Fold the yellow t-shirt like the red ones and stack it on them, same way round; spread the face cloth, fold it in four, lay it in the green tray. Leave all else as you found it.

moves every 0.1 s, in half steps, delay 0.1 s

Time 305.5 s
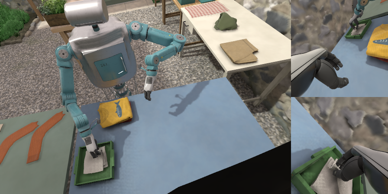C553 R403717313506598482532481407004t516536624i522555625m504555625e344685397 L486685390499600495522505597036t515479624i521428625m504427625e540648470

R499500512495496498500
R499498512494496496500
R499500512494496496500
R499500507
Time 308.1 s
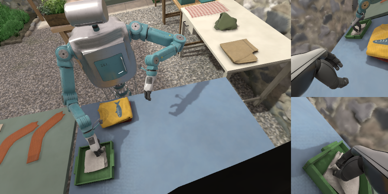C553 R403725318503600492533491406005t516536624i522555625m504555625e345686398 L486685390499600495522505597036t515479624i521428625m504427625e540648470

R501500497t500488500i499515500m500514500
R501500497499500498500t500487500i500516500m500514500
Rt500490500i500510500m500508500
Rt500496500
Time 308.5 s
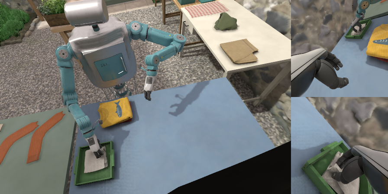C553 R403724317503600492533491406027t515526624i521568625m504568625e346686398 L486685390499600495522505597036t515479624i521428625m504427625e540648470

hold
hold
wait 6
R500492500
R500484500
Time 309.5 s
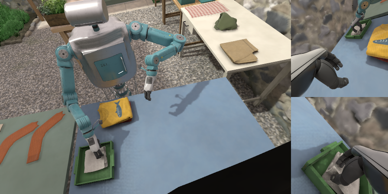C553 R403724317503600492533491406035t515522624i521572625m504571625e345686398 L486685390499600495522505597036t515479624i521428625m504427625e540648470

R500480500
R498480501501500502500
R498480501
R500480500
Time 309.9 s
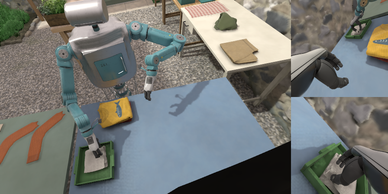C553 R403720317503600492533492406035t515522624i521572625m504571625e345685397 L486685390499600495522505597036t515479624i521428625m504427625e540648470

R500480500500502500500
R498478501
R497478504500504500500
R497476504
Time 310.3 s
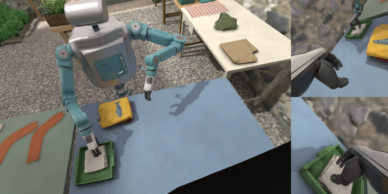C553 R403715317503600492531491405035t515522624i521572625m504571625e345685396 L486685390499600495522505597036t515479624i521428625m504427625e540648470

R499478503500504500500
R498478501
R500486500
hold
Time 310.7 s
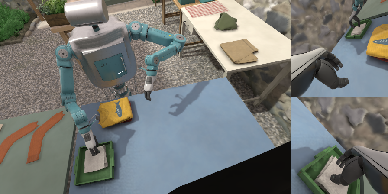C553 R402711318503600492529491405035t515522624i521572625m504571625e345684396 L486685390499600495522505597036t515479624i521428625m504427625e540648470

hold
hold
R497478508503502501500t500494500i500505500m500506500
R494456519503504501500t500489500i500511500m500512500
R491446522503506501500t500484500i500516500m500516500
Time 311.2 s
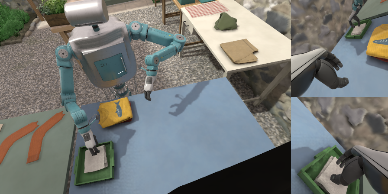C553 R402709318502600493529492405037t515521624i521573625m504573625e345684395 L486685390499600495522505597036t515479624i521428625m504427625e540648470

R493446521503506501500t500482500i500517500m500517500
R493446521503504501500i500512500
R492448524504504500500
R489448537505506502500
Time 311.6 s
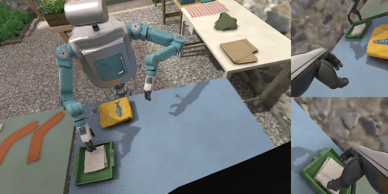C553 R400696324502600494525494403077t515501624i521593626m504593626e344682393 L486685390499600495522505597036t515479624i521428625m504427625e540648470

R485448550505508502500
R482450558505508502500
R482452558505508502500
R482452558505508502500e497490490
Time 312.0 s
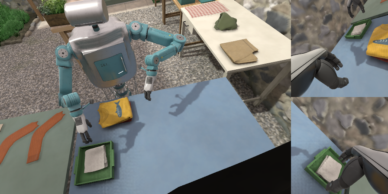C553 R398686333501600497520497402080t515499624i521594626m504594625e343681392 L486685390499600495522505597036t515479624i521428625m504427625e540648470

R485454555505506502500e493484486
R491472536e494486487
R497490513503502501500
hold
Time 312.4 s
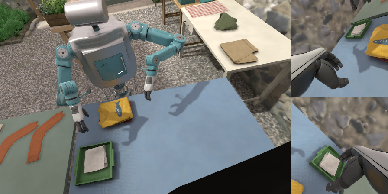C553 R394677344500600499516499401080t515499624i521594626m504594625e342679390 L486685390499600495522505597036t515479624i521428625m504427625e540649470

hold
hold
hold
hold
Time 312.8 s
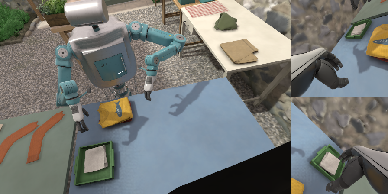C553 R395677344500600500515500401080t515499624i521594626m504594625e342678390 L486685390499600495522505597036t515479624i521428625m504427625e540648470

hold
hold
hold
hold
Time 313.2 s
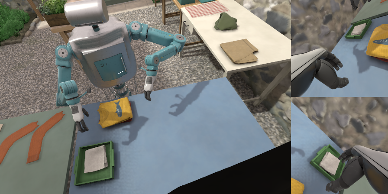C553 R395677344500600500515500401080t515499624i521594626m504594625e342678390 L486685390499600495522505597036t515479624i521428625m504427625e540648470

hold
hold
hold
hold
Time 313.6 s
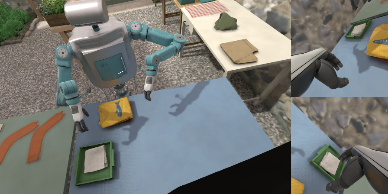C553 R395677344500600500515500401080t515499624i521594626m504594625e342678390 L486685390499600495522505597036t515479624i521428625m504427625e540648470

done
